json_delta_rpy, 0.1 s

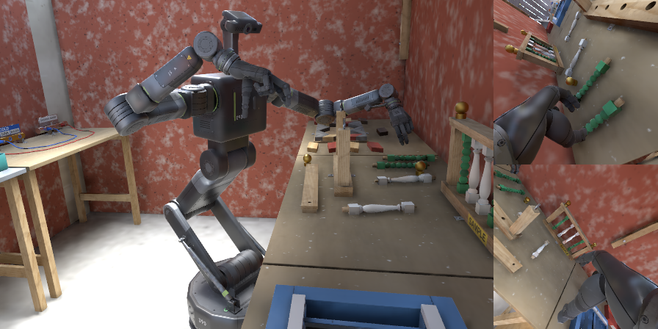R 451 -326 1136, 34 -7 -94, 73 65 21, 96, tips 15 -12 123, 23 106 124, 6 106 125, -10 40 66, -22 39 60. L 531 495 892, 29 16 -94, -48 87 0, 42, tips 15 -19 124, 24 -76 125, 6 -76 125, -10 -41 66, -21 -39 59. Base. Camera 1080 -1106 1267, -65 71 -27, 75 66 -6

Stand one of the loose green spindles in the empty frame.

{"left": {"position": {"x": 0.7, "y": 0.5, "z": -4.7}, "rotation": {"roll": 0.2, "pitch": -0.2, "yaw": 0.0}}}
